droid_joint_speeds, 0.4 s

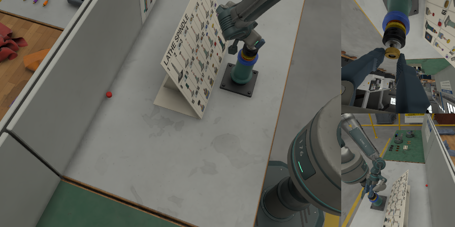R joints 38 40 114 -61 50 155, 309 -424 269, -45 -49 -75, 65 -75 11, 33. Torso joints 344. Base. Camera 591 341 1116, 0 -46 -89, -100 -2 1

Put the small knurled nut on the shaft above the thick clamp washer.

[0.00, 0.04, -0.01, -0.02, -0.02, 0.04, 0.73, 0.000, 0.000, 0.000, 0.000]
